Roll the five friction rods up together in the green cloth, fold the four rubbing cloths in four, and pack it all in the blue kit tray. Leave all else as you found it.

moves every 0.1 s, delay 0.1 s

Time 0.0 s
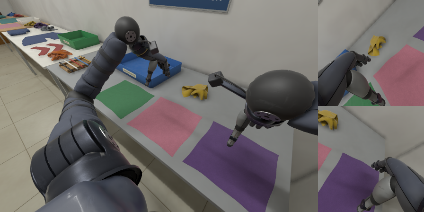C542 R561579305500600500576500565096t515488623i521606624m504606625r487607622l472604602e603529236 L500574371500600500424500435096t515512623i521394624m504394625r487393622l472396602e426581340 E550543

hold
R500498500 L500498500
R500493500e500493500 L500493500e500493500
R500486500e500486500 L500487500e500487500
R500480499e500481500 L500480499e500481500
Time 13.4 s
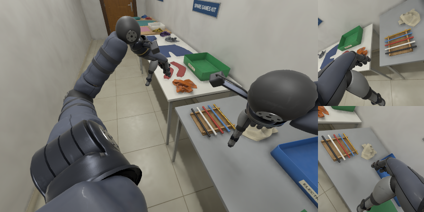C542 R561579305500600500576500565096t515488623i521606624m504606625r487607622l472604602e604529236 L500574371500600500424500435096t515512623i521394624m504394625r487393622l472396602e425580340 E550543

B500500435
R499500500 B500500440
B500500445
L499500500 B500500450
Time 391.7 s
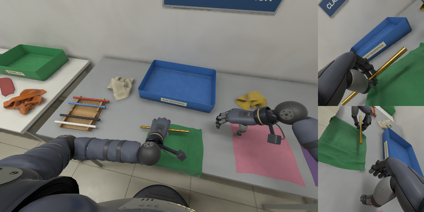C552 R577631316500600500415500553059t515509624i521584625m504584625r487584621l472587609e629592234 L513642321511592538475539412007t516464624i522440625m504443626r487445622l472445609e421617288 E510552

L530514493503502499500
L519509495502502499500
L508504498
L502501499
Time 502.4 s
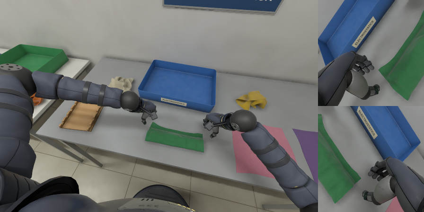C552 R560642320503599488483513598043t514518624i521576625m504576626r487576622l472579609e610614240 L487642336492599490445487418043t515482624i521424625m504424625r487423622l472422610e402561313 E510552

R490499491506507501500t500498500i500502500m500502500r500502500l500502500 L505499487505493496500t500503500i500498500m500498500r500498500l500498500
R490499492506507501500t500493500i500507500m500507500r500507500l501505500 L505500488505493496500t500506500i500494500m500494500r500494500l500495500
R490500492506507501500t500498500i500502500m500501500r500502500l500502500 L505500488505493497500t500502500i500498500m500498500r500498500l500498499
R490501492506507500500t500493500i500507500m500506500r500507500l501504501 L505501488505493497500t500506500i500493500m500493500r500493500l501494500
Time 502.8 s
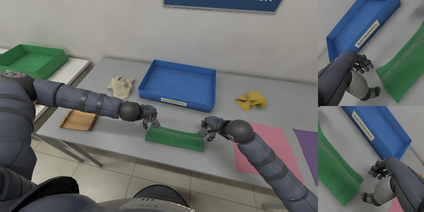C552 R556641317500600497494503600054t515513624i521581625m504582626r487582622l473583609e607617234 L489642331499600497454497412054t514488624i521419625m504419625r487418622l472416610e402567312 E510552

R490502492505507500500t500498500i500501500m500501500r500501500l500502500 L506502488505494498500t501502500i500498500m500498500r500498500l500498500
R490504492504507500500t500493500i500506500m500507500r500506500l500506499 L506504489504494498500t501506500i500494500m500494500r500494500l500495499
R491506493504506500500t500498500i500501500m500502500r500501500l500503499 L505505490504494499500t500502500i500499500m500499500r500499500l500498499e510512503
R492507494504506499500t500494500i500506500m500506500r500506500l500504499 L505507490503495499500t500506500i500495500m500495500r500495500l500493498e510511503
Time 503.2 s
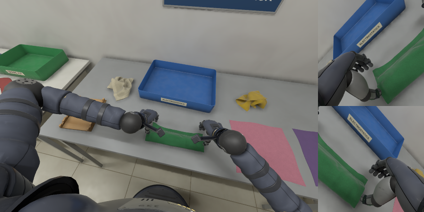C552 R552643314500600505505495600064t515507625i521586625m504586626r487587622l473589609e603621230 L492643327502600504463505407064t515492624i521413625m504414625r487413622l473413610e405573313 E510552

R492508495504506499500t500498500i500502500m500502500r500502500l500500501 L505508490503495499500t500502500i500499500m500498500r500498500l500497499
R492508494503505500500t500495500i500505500m500505500r500505500l500503499 L505508491503495499500t500505500i500495500m500495500r500495500l499494498
R492508494503505500500t500497500i500502500m500502500r500502500l500503499 L504508491503495499500t500502500i500498500m500498500r500498500l499497499
R494507495503504500500t500496500i500503500m500503500r500503500l500505498 L504507493503496499500t500504500i500496500m500496500r500496500l500495498
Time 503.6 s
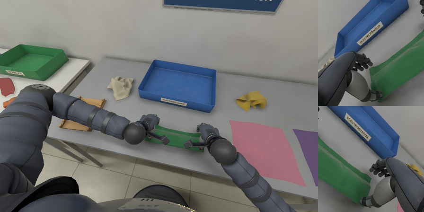C552 R548646311501600510513490599073t515503625i521591625m504591626r487591622l473590609e598624225 L494646323503600509470510405072t515497624i521409625m504409625r487409622l472408608e410579313 E510552

R496505497t500498500i500502500l499505498 L503505495502498499500
R498502499501501500500
hold
R500500500
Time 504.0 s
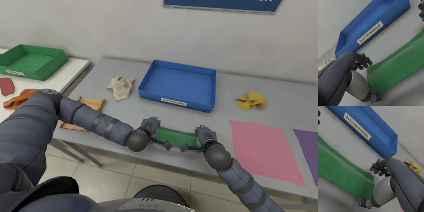C552 R547648311501599512516487598077t515500625i521593625m504593626r487593622l473593608e596625223 L495648321504599512472512405078t515500624i521407625m503407625r487406622l473405607e411581313 E510552

hold
hold
R500503500 L500503500
R500506500 L500506500
R500509500499500499500 L500509499
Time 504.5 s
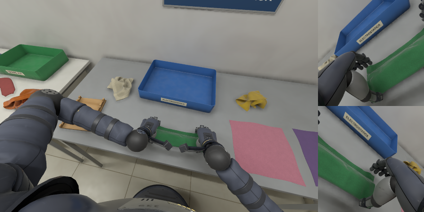C552 R547649311501599513516487598077t515500625i521593625m504593626r487593622l473592608e596625223 L495649321504599512472512405078t515500624i521407625m503407625r487406622l473405607e411582313 E510552

R501512499 L500511499
R500513499 L499513500
R500512499 L499512500e504504499
R500510500 L500509500
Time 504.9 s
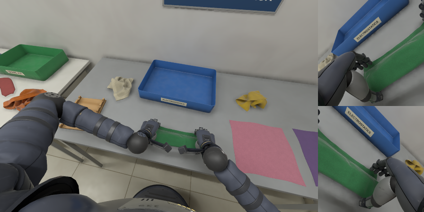C552 R547654310502599512516488598077t515500625i521593625m504593626r487593622l473592608e596625221 L495654321504599512472512405078t515500624i521407625m503407625r487406622l473405607e412584312 E510552

R501507501 L500506500
L500504500
R500501500
hold
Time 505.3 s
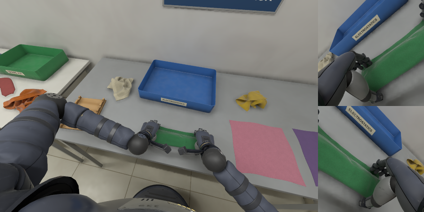C552 R547656311502599512516488598077t515500625i521593625m504593626r487593622l473592608e596625221 L495656321504599511472512405078t515500624i521407625m503407625r487406622l473405607e412585312 E510552

hold
Rt500502500i500498500m500498500r501499500l500501500 L500500500500499501500t500498500i500502500m501502500r500502500l500501501
Rt500503500m500499499r501496500l500499501 Lt500494501m501501500r500505500l500504502
Rt501510501i500495501m500498500 Lt500487501i499506501m500503500
Rt501514501i500493501m500497500r500495500l500496501 Lt500486500i499507500m500504500r500505500l500504501
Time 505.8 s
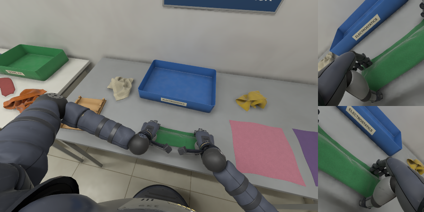C552 R547656310502599511516488598073t515503625i521590626m504591625r488590622l473591609e596625221 L495656321503599511473512404070t515494625i521410626m504408625r487410622l473408608e413585312 E510552

Rt501519500i500491500m500495500 L500501500t501483499i500509500m500505500l500503501
Rt500513499r500496500l499499500 Lt501483498i500510500m500508500r500505500l500505501
Rt501516497i500490499m500492499r500494500l499497499 Lt501484497i500511499m500510499r500508500l500508500
R500501500500499500500t501513497i500489499m500489499r500490500l499493499 Lt500491498i500509499r500509500l500509500
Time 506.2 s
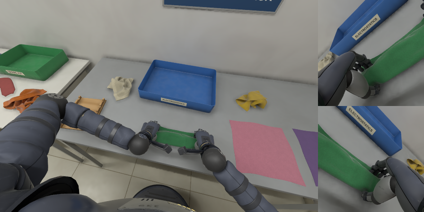C552 R547656310502599512516488598049t515519624i521582626m504585625r488585622l473585611e596625221 L495656321503599512473512404047t516479624i521417626m504417625r487417622l473416610e413585312 E510552

Rt500508498i500490499r500490500l500492499 Lt500495499m500505500r500508500l500507499
Rt500506499i500491499m500495500l499497500 L500502501t500497500r500505500
Rt500503499i500494499m500497500r500498500l500499500 L500503501499500501500t500500501i500504500r500502500l500501500
Rt500497500i500501500r500502499l500502500 Lt500504500i500499500m500502500r500499500l500498500
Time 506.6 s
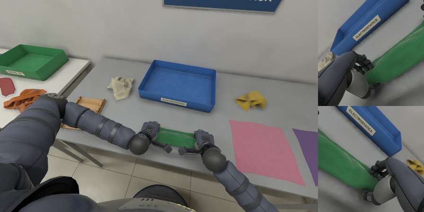C552 R547656311502599512515488598044t515519624i521579625m504579625r488575622l472578610e596625221 L495656321503599512473512404043t515479624i521421625m504421625r487424622l473423609e413585312 E510552

Rt500503500i500498500m500499500r500499499l500498499 Lt500505500i500503500m500502500r500498500
Rt500509499i500495500m500498500 Lt500502500i500504500m500504500r500501500l500501500
Rt501516498i500491500m500496500 L500502499499501500500t500499500i500505500
R500502499498500500500t501520496i500489499m500495499 Lt500495500i500501500m500501500r500503500l500503500
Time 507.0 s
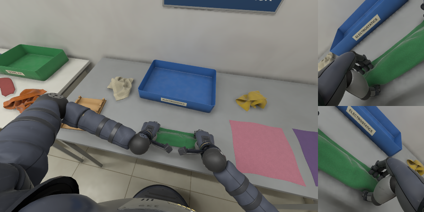C552 R547656311502599512515488598044t515520624i521579625m504579625r488574621l472576609e596625221 L495656321503599511473512405046t515484624i521422625m504423625r487424622l473422609e413585312 E510552

R500503500i500488499m500494499 Lt500487499i500505500m500502500
Rt501512498i500491499m500495499r500498500l500499500 L500503500499500501500t501480496i500509499m500504499
Rt500504500i500495500m500496500r500497500l500498500 Lt501479496i500511499m500505499r500501500l500501500
Rt500503500m500497500 Lt501481496m500506499r500502500l500502500
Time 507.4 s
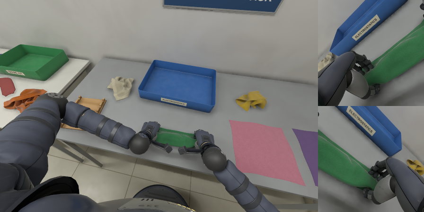C551 R547655311502599511515488598037t515525624i521577625m504578625r488573621l472575609e596625222 L496655322502599511473512405040t515478624i521423625m504423625r487426622l473424609e413585313 E510552

R501506501499500500500 Lt501490498i500507499m500504499
Rl500499500 Lt500496500i500504500m500503500r500502500l500502500
Lm500503500l500502500
Lr500501500
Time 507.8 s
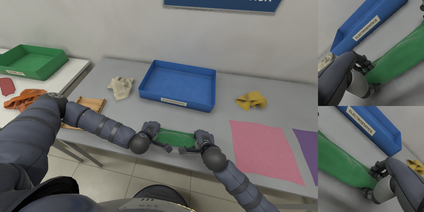C551 R547655311502599512515488598038t515524624i521577626m504577625r488571621l472573609e596625222 L496655322503599512473512405038t515477624i521424625m504424625r487429622l473427609e413585313 E510552

Rt500505499 Lm500503500r500501500
R500505500 L499505501
L499505501498500500500t500494499i500504500r500501500
R501504501 Lm500503500l500501500
L498504501
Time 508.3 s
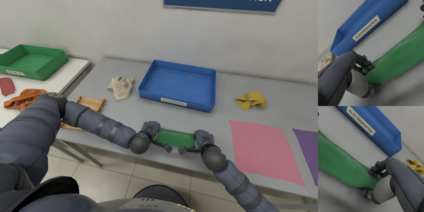C551 R547655311502599512515488598038t515524624i521577626m504577625r488571621l472573609e596625222 L496655322503599511473511404038t515477624i521424626m504424625r487430622l473427609e413584313 E510552

Li500504499m500504500
R501503500498500500500 L499504501
Rm500497500 L499503501t500494499
R500502501
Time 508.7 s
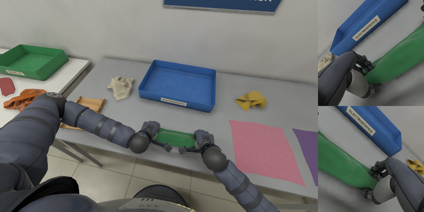C551 R547655311502599511515489598037t516524624i521576626m504577625r488571621l472573609e596625222 L495655322503599511473511404037t515477624i521426625m504424625r487430622l473428609e412584313 E510552

Rr500499500 L499502501r500501500
R500502500i500496499l500499500 Li500503500
R501501500 L499502501
L499501501498500500500t500494499l500501500
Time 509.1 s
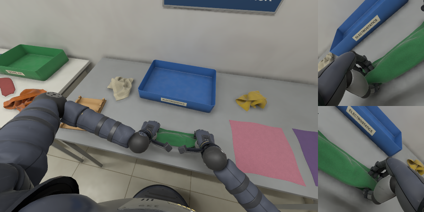C552 R547655311502599510515490598037t515524624i521575625m504577625r488571621l472573609e596625222 L495655322503599510472511404036t515477624i521427625m504425625r487431622l473428609e412584312 E510552

R500500501 Li500503500
R500500501499500500500 L499501501t500494499m500503499
Ri500498500m500497499 Lt500493499i500504500r500501500l500501500
Rt500505499i500498500r500499501 Lt500492498i500504499m500504499
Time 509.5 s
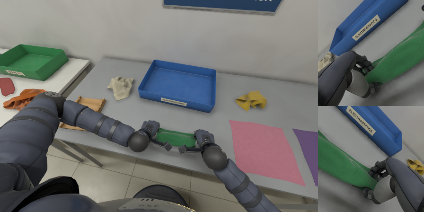C552 R547655311502600509515490598034t515525623i521573625m504576625r488570621l472572609e596625223 L495654322503600509472509404033t516475624i521428625m504427625r487431622l473429609e412583312 E510552

Rt500506499i500497500m500497499 Lt500491498i500505499r500501500l500501500
R500501500t500507499i500497500l501499500 Lt500490498i500505499m500503500r500501500l500501500
Rt500508499i500496500m501496500 Lt501491498i500505499m500503500l500501500
Rt501509498i500495499r499499500l500498500 Lt501491498i500505499m500503500r500502500l500502500
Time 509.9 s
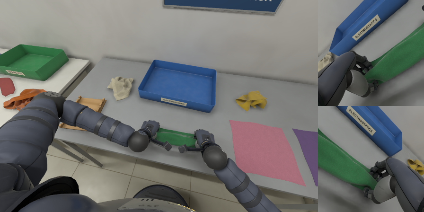C552 R547654311502600509515490598031t515527623i521572625m504575625r488570622l472572609e596625223 L495654322503600509472509404024t515470623i521431625m504430624r487432622l472430609e412584312 E510552

Rt501510498i500495499m500495499 Lt501490497i500506499m500503499
Rt501511497i500495499m500493499r500498500l500498500 Lt501490497i500505499m500503499r500502500l500502500
Rt501512497 Lt501490497i500505499m500504499r500502500l500502500
Rt501512496i500496499m500492498 Lt501491497i500505499
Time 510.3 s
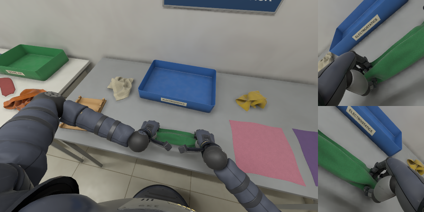C552 R547654311502600510515490598025t516530623i521567624m504575626r487568622l472570609e596625223 L495654322503600509473509404015t516464622i521435624m504433624r488435622l472432609e412583312 E510552

Rt501510498i500498500r500499500l500499500 Lt501490497i500506499m500503500
Rt500508498m501493498 Lt501490497i500507499r500501500l500501500
Rt501509498i500499500m501492499r500499500 Li500508498m500503500l500502500
Rt501511497i500497499m501491498r500498500l500498500 Lt501489497i500509498r500502500l500502500
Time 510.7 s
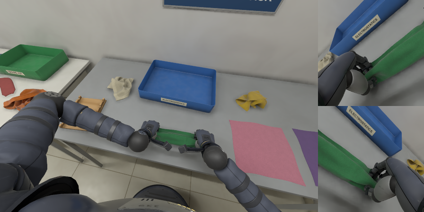C551 R547654311502600509515490598023t516532623i521565624m504575626r488567622l472569609e596625223 L495654322503600509473509404012t516462622i521434625m504435624r488436622l472434609e412584312 E510552

Rt501512497 Lm500503500r500502500l500502500
Rt501513496i500497499m500490498 Lm500503499r500502500
Rt501514496i500497500 Lt501488496i500510498m500504499r500502500l500502500
Rt501515495i500497499
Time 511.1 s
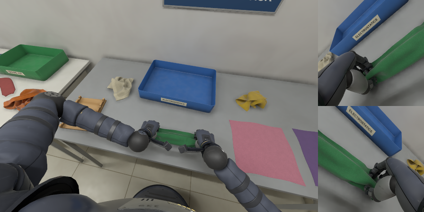C551 R547654311502600510515490598021t516533623i521562624m504575626r488565622l472567609e596625223 L495654322503600509473509404012t516462622i521435625m504436624r488439622l472437609e412583313 E510552

Ri500497499m501489497r500499500l500499500 Lt501487495m501504499
Rt501515495i500496499 Li499510497m501505499r500501500l500501500
hold
hold
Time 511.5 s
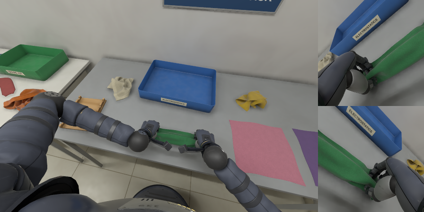C551 R547654311502600510515490598020t516533623i521562624m504575626r488564622l472566609e596625223 L495654322503600509473509404011t516462622i521435625m504437625r488440622l472438609e412583313 E510552

Lt501486495r500501500
Li500510497
Ll500501500
hold
Rt502517494i499496499m500488497 Lt501484494i499512497m500505498
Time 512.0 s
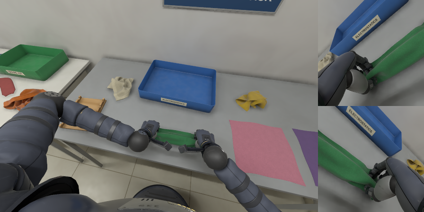C551 R547654311502600510515490598020t516533623i521562624m504575626r488564622l472566609e596625223 L495654322503600509473509404011t516462623i521435625m504437625r488441622l472439609e412583313 E510552

R500502501t502518494 L500502500m500506498
R500501501500501500500i500495499 L500501500500500501500
Rm501488497r500499500l500499500 Lt502483493i500513496r500501500
R500500500t501516494i500492497m501493498r500498500l500498500 L500500500501500500500m500506498
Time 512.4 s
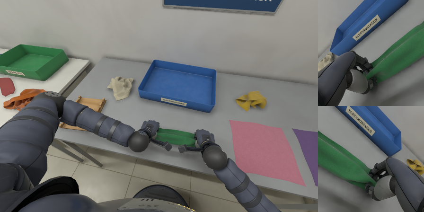C552 R547654311502600510516490598012t516538622i521565625m504566624r488564622l472566609e595625223 L495654321502600509473509404011t516462623i521436626m504437625r488441622l472439609e412583312 E510552

R500499500i499490497m500495499r500498500l500498500 L500499500
Ll500501500
Rr500499500l500499500
Ri500490497r500499500l500499500 Lt501489496i499509497m500504499
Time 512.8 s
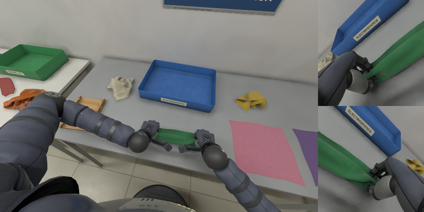C552 R547653311502599510516490598008t516541621i520564625m504564624r488562622l472564609e596625223 L495653322503599510473511404006t516459621i521437625m504438625r488442622l472440609e412583312 E510552

R500501500500500500500 Lt500497500i500506499m500502500
Rt501507498i500493498m500497499 Lt499502501i500503499m500501500
Rt500501500i500496499m500499500r500499500l500499500 Lr500501500
Rt500496502i500499500 L500503500i500504499l500501500
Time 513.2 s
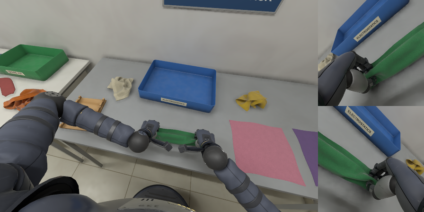C552 R547653311502599510516490598007t516542621i521563624m504564624r488561622l472563609e596625223 L495653321503599510473511404007t516460622i521437625m504439625r488442622l472440609e412583312 E510552

Rt500497501 Lt500499500
Rt500499500i500498500
Rt500503499r500499500
Rt500504499i500497499
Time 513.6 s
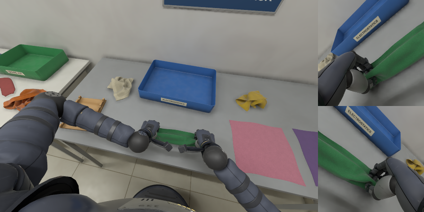C552 R547653311502599510516490598010t516538622i521563625m504564624r488560622l472562609e596625223 L495653321503599510473511404007t516461623i521438625m504440625r488443622l472441609e412584312 E510552

R500500501t500505499i500496499m500499500 L500502501
R500499501t501506498m500498500 L500500501
R500498501t501507498i500495499l500499500 L500499501499500501500
R500497501t499493502i500498501m500498501r500495500l500496500 L500499501t500497500
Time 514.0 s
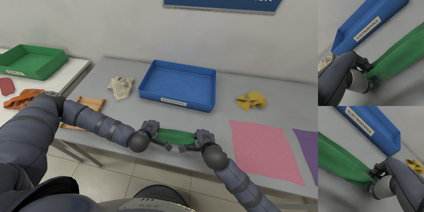C552 R547653311502599510516490598006t516540622i521562625m504562624r488560622l472562609e595625223 L495653321502600510473510404007t516461623i521439625m504440624r488443622l472441609e412583312 E510552

R500497501499500501500i500497501m500497501r500494500 L500498500499500500500t500496499i500503499m500501500
R500497500i500496501m500496501r500494500l501495500 L500497500t500495499i500504499
R500497500i500494500m500495500r500494500l501496500 L499496500t500494498i500504499m500502500r500501500l501501500
R500497500499499500500i500493499m500494499r500494500l500496500 L500496500499500500500t500494498i499504499
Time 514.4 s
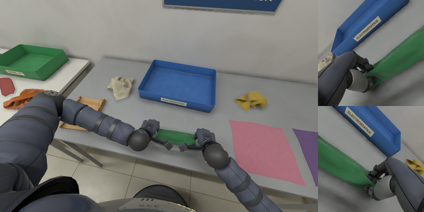C552 R547652311501600509516491598010t515533624i521557626m504558626r488552622l473556609e595625223 L495652321502600509473509404000t516457622i521442624m504441625r488443622l472441609e412582313 E510552

R500496500i500493499m500494499r500495499l500496500 L500497500t501494498i499504499m500502499r500502500
R501496500i500494500m500495500l500496500 L500497500t501494498m500502499l500501500e501495503
R500497500i500496500m500496500l500495500 L500497500t501493497i500505498m500502499
R500497500499500500500i500495499m500495500 L500496500499501501500t501492497i500506498m500502500
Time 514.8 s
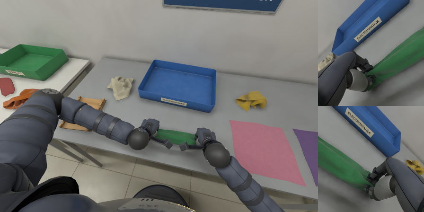C552 R547650311501600508515492598003t515532624i521550626m504551625r488547621l472551609e596625224 L495650321502600508473508404000t515455622i521442624m504443624r488445622l473443609e412581313 E510552

R500497500t500502500i500498499m500497500 L500496500t502491497i500507498m500502500
R500497501t501511497i499495498m501498499 L500497500499500500500t502490496i500508497
R500497500t502521494i499492497m501496498 L500498500t502489495i500509497m500503499r500501500l500501500
Rt503526491i499489495m501495497 Lt502487495i499510497l500502500
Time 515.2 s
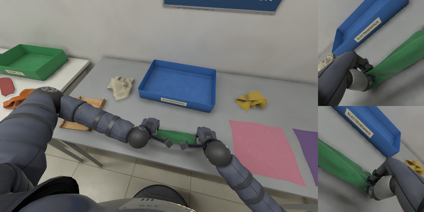C552 R547649311501600507515493599000t515534624i521547625m504548624r488547621l472549609e596625225 L495649321502600506472506404000t515454621i521442625m504444624r488445622l473443609e412580314 E510552

R500500500 Lt502487494i499511496m500503499r500501500
Rm500496498 Lt502486494r500501500
Ri499486494 Li499512496m501504499r500501500
hold
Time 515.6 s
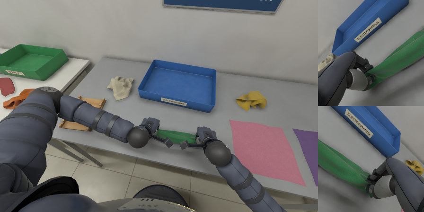C552 R547649311501600507515493599000t515537624i521549625m504547624r488547621l472549609e596625225 L495649321502600506472507404000t515454622i521442625m504445624r488447622l473445609e412580314 E510552

Rt503523491m500495498 Lr500501500
Lt502485493m500504498l500501500
Rm501495498
Rt502524491
hold
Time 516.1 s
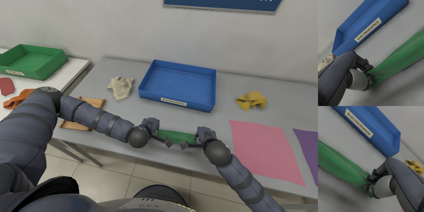C552 R547649311501600507515493599000t516537624i522549625m504546625r488547621l472549609e596625225 L495649321502600506472507404000t515454622i521442625m504445624r488447622l472446609e412580314 E510552

Rt502524490m500495497
R500499499t503528487i497484492m500493496 L500499500t503481491i499514495m500505498
R500498499t503529487i497483492 L500497500t503480490i499515494
R500497500 L500496500
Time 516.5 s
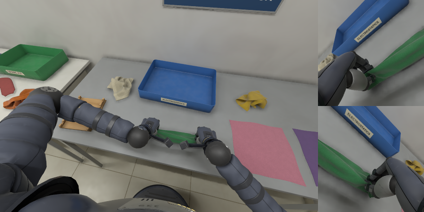C552 R547648311501600507515493599000t515538624i522550625m503546625r488547621l472549609e596625225 L495649321502600506472506404000t515454622i521442625m504445624r488447622l472446609e412579314 E510552

R500497500 L500496500i499516494m501506497r500501500
R500497500 L500497500
R500496500 L500497500
R500496500499500500500 L500496499l500501500
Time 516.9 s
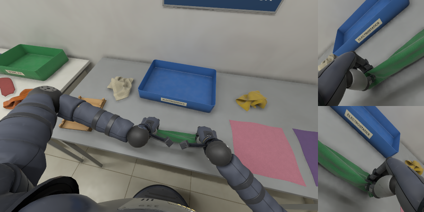C552 R547647311501600507516493599000t515538624i521550625m503546625r488547621l472549609e595625226 L495647321502600506472507404000t515454622i520442626m504445624r488448622l472446609e411579314 E510552

R499496500 L500496499t503479490
L500497500
R500499500
L500500500
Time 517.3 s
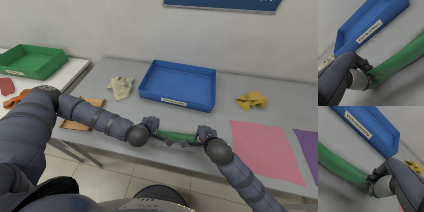C552 R547646311501600506516494599000t515538624i521550625m503546625r488547621l472549609e595625227 L495646321502600506472507404000t515454622i520442626m504445625r488448622l472447609e411578314 E510552

hold
hold
hold
hold
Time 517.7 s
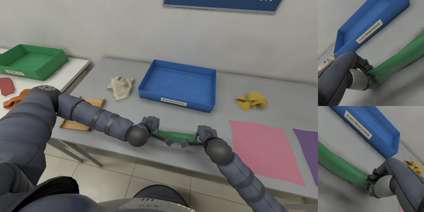C552 R547646311501600506516494599000t515538624i521550625m503546625r488547621l472549609e595625227 L495646321502600506472507404000t515454622i520441626m504445625r488448622l472447609e411578314 E510552

R500500501497500500500 L500500501497500501500
R501500503493500501500 L501500503494500502500
R501500505490501502500 L501500504491500503500
R501500505488501502500 L501500505488500503500
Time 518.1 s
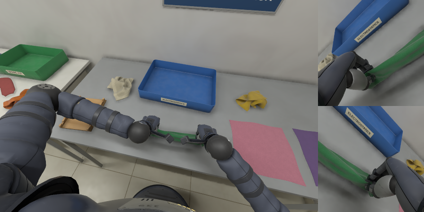C552 R547646312500600497516503599000t515538624i521550626m503546625r488547621l472549609e594626232 L495646322499600498472498404000t515454622i520442626m504445625r488448622l472447609e412577315 E510552

R501500505487500502500 L501499506487500503500
R501500505487500502500 L501499505487500504500e505488506
R501500505487500502500 L501499505487500504500e507488506
R501500505487500502500 L502500505488500504500e506492505
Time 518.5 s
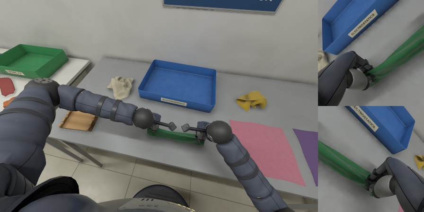C552 R548646313497597478516522596000t515538624i521550626m503546625r488547621l472549609e590626241 L495646324494597479473478406000t515454622i520441626m504445625r488448622l472447609e413572317 E510552

R501500505487500502500 L502500505488500504500e507494505
R501500505487500503500 L501501505487500504500e508494505
R501500505487500503500 L501500505487500503500
R501500505487500502500e496494521 L501500505488500503500
